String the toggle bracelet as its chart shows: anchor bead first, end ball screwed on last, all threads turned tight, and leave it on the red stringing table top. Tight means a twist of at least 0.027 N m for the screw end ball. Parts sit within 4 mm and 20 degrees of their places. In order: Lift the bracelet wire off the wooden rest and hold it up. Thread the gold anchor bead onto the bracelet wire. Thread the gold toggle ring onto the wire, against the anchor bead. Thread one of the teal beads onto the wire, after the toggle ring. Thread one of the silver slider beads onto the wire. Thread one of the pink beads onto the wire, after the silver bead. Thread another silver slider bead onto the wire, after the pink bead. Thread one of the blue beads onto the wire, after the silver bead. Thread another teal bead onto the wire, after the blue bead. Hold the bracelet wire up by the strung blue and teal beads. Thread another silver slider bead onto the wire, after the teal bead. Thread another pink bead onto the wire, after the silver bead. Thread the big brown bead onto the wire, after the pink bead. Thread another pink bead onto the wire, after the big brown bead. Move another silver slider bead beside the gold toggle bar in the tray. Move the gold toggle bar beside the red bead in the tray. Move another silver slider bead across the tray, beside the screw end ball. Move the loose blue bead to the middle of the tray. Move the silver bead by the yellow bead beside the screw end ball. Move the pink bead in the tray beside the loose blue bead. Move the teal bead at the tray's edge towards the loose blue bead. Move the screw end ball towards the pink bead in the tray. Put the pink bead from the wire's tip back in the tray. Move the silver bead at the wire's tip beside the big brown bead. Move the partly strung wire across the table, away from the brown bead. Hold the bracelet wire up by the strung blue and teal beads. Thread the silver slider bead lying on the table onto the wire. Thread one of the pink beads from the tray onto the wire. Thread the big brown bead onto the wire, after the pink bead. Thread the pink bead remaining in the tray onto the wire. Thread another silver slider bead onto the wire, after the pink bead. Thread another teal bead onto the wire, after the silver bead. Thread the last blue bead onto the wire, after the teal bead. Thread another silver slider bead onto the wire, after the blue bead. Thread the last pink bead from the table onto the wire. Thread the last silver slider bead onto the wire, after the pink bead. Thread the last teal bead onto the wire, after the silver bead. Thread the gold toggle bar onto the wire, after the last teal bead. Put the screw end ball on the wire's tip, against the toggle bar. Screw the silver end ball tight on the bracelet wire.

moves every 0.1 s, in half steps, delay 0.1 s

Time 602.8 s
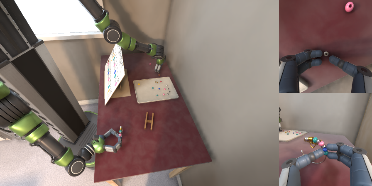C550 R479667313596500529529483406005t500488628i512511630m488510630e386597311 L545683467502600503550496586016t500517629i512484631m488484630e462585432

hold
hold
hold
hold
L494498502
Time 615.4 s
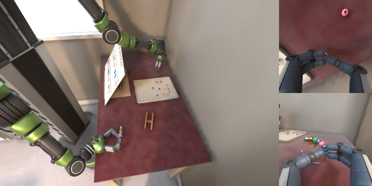C550 R479667313596500529529483406005t500488629i512511630m488511630e386597311 L545676467498600497550503586000t500509629i512491631m488494630e460586432

hold
hold
hold
hold
hold
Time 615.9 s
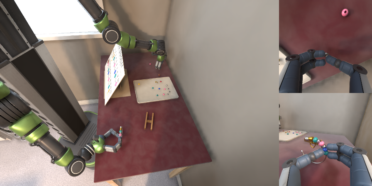C550 R479667313596500529529483406005t500488629i512511630m488511630e386597311 L545676467498600497550503586000t500509629i512491631m488494630e460586432

hold
hold
hold
hold
L496492495498508504500
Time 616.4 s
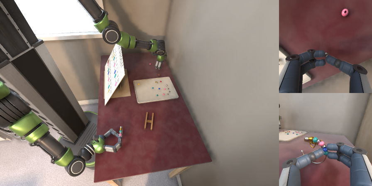C550 R479667313596500529529483406005t500488629i512511630m488511630e386597311 L545676467498600497550503586000t500509629i512491631m488494630e460586432

L493484488495516507500
L484468467492526512500
L475456443488534514500
L464444416487538516500
L456440397487540513500
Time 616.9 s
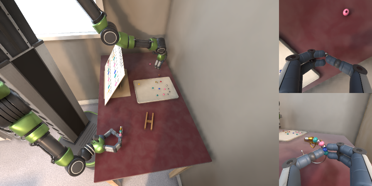C550 R479667313596500529529483406005t500488629i512511630m488511630e386597311 L542672462492599494561510579000t500509629i512491631m488494630e457588431

L450440384486538511500
L448442378486536508500
L448444375487532506500
L447446373487532503500
L444450373487530503500
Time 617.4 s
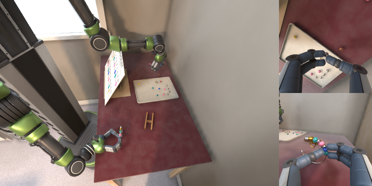C550 R479667313596500529529483406005t500488629i512511630m488511630e386597311 L533661440484598489577519561000t500509629i512491631m488494630e445593424

L444454373488528502500
L443458371487528500500
L443462371487528500500
L442466370488528497500
L440470371488526497500
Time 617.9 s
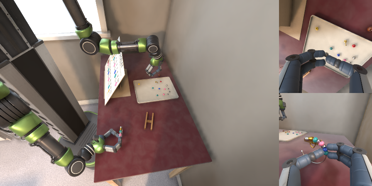C550 R479667313596500529529483406005t500488629i512511630m488511630e386597311 L523653416482597485587523544000t500509629i512491631m488494630e433596420

L439474370489526496500
Rt500505497i500496498 L437478371489526496500
L437484371488526494500
L435490370488528494500
L433496372487528493500
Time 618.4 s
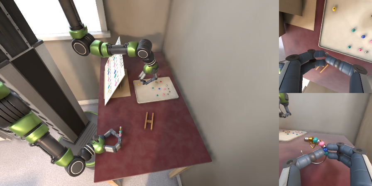C550 R479667313596500529529483406005t500489628i512511630m488511630e386597311 L512648391482597482594522527000t500509629i512491631m488494630e423598418

L430502371488528492500
L430508374487528490500
L428514375488528489500
L428520375487530487500
L425526378489530486500
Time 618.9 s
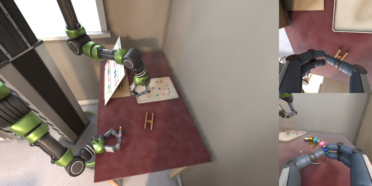C550 R479667312596500529529483406005t500489628i512511630m488511630e386597311 L501649369484596479598518509000t500509629i512491631m488494630e417598420

L425534381489532483500
L425540384489534483500
L424546386489536480500
L426550392491540479500
L435548409491542476500
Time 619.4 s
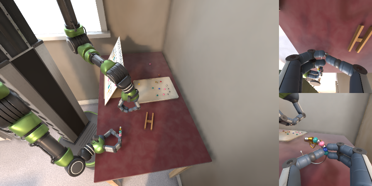C550 R479667312596500529529483406005t500489628i512511630m488511630e386597311 L486656344490597476599506485000t500509629i512491631m488494630e414598422

L446544426493542475500
L462534449492536478500
Rt500503499i500495497 L476524470493528482500
L487512487496518488500
hold
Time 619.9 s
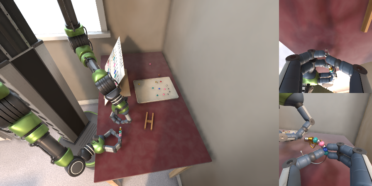C550 R479667312596500529529484406005t500489628i512511630m488511630e386597311 L477664331498597474592492461000t500509629i512491631m488494630e414598423

hold
Li500503498
Lt500499499i500502498
hold
hold
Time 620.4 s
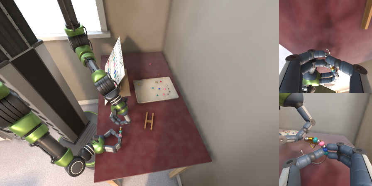C550 R479667312596500529529483406005t500489628i512511630m488511630e386597311 L477664331499596473591490459000t500509629i512491631m488494630e414598424

Lt500499500i500502499
L500500503
L500502503
hold
hold
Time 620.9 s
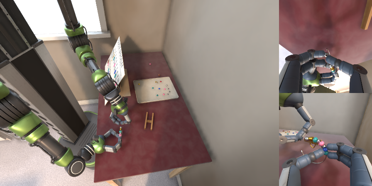C550 R479667312596500529529483406005t500488628i512511630m488511630e386597311 L477664331499596473591490459000t500509629i512491631m488494630e414598424

hold
hold
hold
hold
L498498501
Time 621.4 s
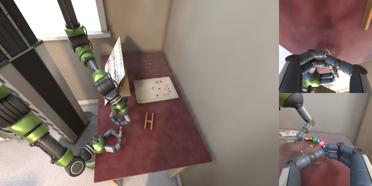C550 R479667312596500529529483406005t500488628i512511630m488511630e386597311 L477664331499596473591490459000t500509629i512490631m488494630e414598424

hold
Lt500498499
hold
hold
Li500503499
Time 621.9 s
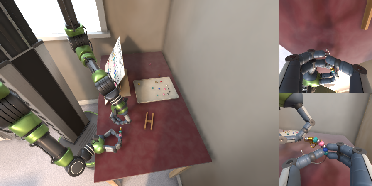C550 R479667312596500529529483406005t500488628i512511630m488511630e386597311 L477664331499596473591490459000t500509629i512490631m488494630e414598424

hold
hold
hold
hold
L499512496
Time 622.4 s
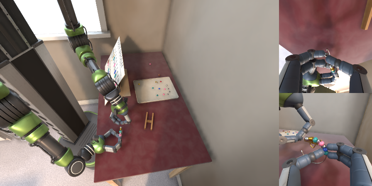C550 R479667312596500529529483406005t500488628i512511630m488511630e386597311 L477664331499596473591490459000t500509629i512490631m488494630e414598424

L500522490
L500530487
L500528487
L498524491
L499516496
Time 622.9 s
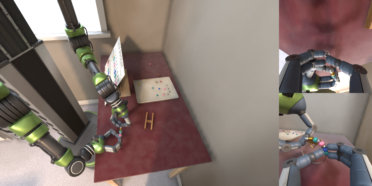C550 R479667312596500529529484406005t500489628i512511630m488511630e386597311 L477669329499596473591490459000t500509629i512490631m488494630e415598422

L499512498
L499510498
hold
L499504498
hold
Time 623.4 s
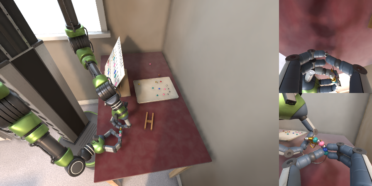C550 R479667312596500529529483406005t500489628i512511630m488511630e386597311 L477671329499596473591490459000t500509629i512490631m488494630e416598421

hold
L498500501
hold
hold
hold
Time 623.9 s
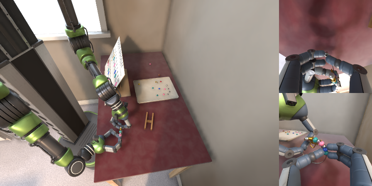C550 R479667312596500529529483406005t500488628i512511630m488511630e386597311 L477671328499596473591490459000t500509629i512490631m488494630e416598421

hold
hold
hold
L497502500
L497504500
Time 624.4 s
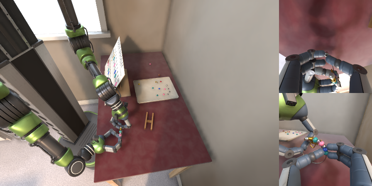C550 R479667312596500529529484406005t500488628i512511630m488511630e386597311 L477671328499596473591490459000t500509629i512490631m488494630e416598421

L499506498
L499506498
hold
hold
hold
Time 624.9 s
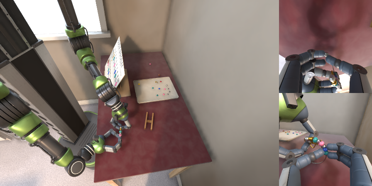C550 R479667312596500529529484406005t500488628i512511630m488511630e386597311 L477673328499596473591490459000t500509629i512490631m488494630e416598420

hold
hold
Lt500497498
hold
hold
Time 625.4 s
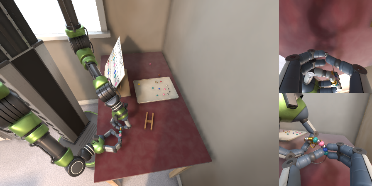C550 R479667312596500529529483406005t500488628i512511630m488511630e386597311 L477673328499596473591490459000t500509629i512490631m488494630e416598420

hold
Lt500498499
Lt500499499i500501499
Lt500499500i500501500
Lt500501500i500499500m500498500
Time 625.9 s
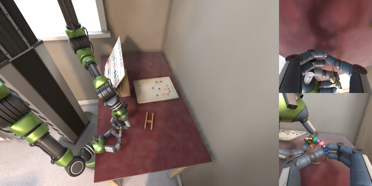C550 R479667312596500529529483406005t500488628i512511630m488511630e386597311 L477673328499596473591490459000t500509628i512490632m488494630e416598420

Lt500503500i500497500m500497500
Lt500505500i500496500m500495500
Lt500507500i500493499m500492500
Lm500493501
Lt500504501i500497500
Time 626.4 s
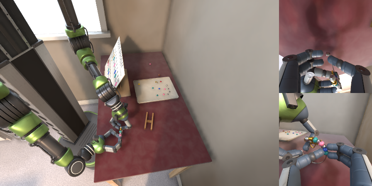C550 R479667312596500529529483406005t500488628i512511630m488511630e386597311 L477673328499596473591490459011t500515629i512485631m488488630e416598420

Li500499500m500497501
hold
hold
L498496501
L498490504
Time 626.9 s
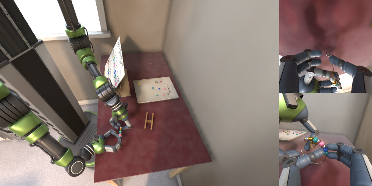C550 R479667312596500529529483406005t500488628i512511630m488511630e386597311 L477673328499596473591490459017t500517630i512483631m488484631e416598420

L498480507
L502472512501496502500t500501500m500499500
L509466518503486507500
L524462527506474511500
L544458542508464517500
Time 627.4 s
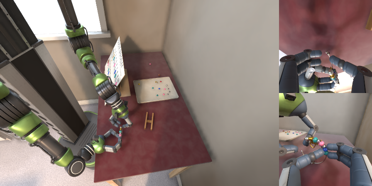C550 R479667312596500529529483406005t500488628i512511630m488511630e386597311 L478669330498597474592492462018t500518630i512483631m488483631e416598421

L564456554511458517500
L581454566511454517500
L594456576513454516500
L603460581514452514500
L609464585514454512500
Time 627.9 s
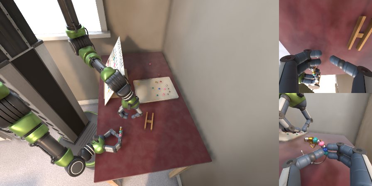C550 R479667312596500529529484406005t500488628i512511630m488511630e386597311 L491661341494598479599504489018t500518630i512483631m488483631e418598418

L610472586516452510500
L611478590515452509500
L608486593516452507500
L606494597515452506500
L603504600514452504500
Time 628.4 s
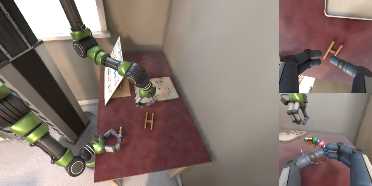C550 R479667312596500529529484406005t500488628i512511630m488511630e386597311 L512656357492599486597511521018t500518630i512483631m488483631e427597412

L599512605514452504500
L594520607514452502500
L589526611513454500500
L584532612513454500500
L579538614512454498500
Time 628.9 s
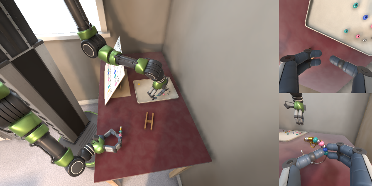C550 R479667312596500529529483406005t500488628i512511630m488511630e386597311 L531659377493599492586510550018t500518630i512483631m488483631e440594409

L574542615512454498500
L570546616510454497500
L566550614509454495500
L558550605509452495500
L548550592508450494500
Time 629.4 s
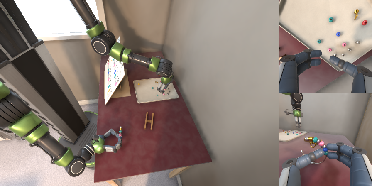C550 R479667313596500529529483406005t500488628i512511630m488511630e386597311 L545668399496600496567506574018t500518630i512483631m488483631e454589409

L536544574508454494500
L522534549508462494500
L511522527506472495500
hold
hold
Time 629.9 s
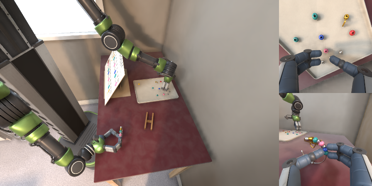C550 R479667313596500529529483406005t500488628i512511630m488511630e386597311 L552676410499600500545500589018t500518630i512483631m488483631e467582410

hold
hold
hold
hold
hold
L497498500
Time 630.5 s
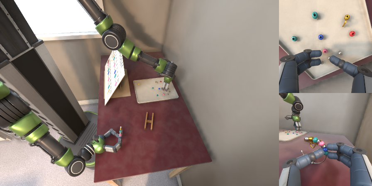C550 R479667313596500529529483406005t500488628i512511630m488511630e386597311 L552676411500600501543500590018t500518630i512483631m488483631e468581410

hold
hold
hold
hold
hold
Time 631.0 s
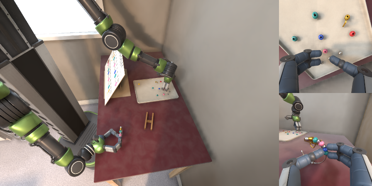C550 R479667313596500529529483406005t500488628i512511630m488511630e386597311 L552676411500600501543500590018t500518630i512483631m488483631e468582410

hold
L497508500496500501500
L496518498491500502500
L496526498
L497528500
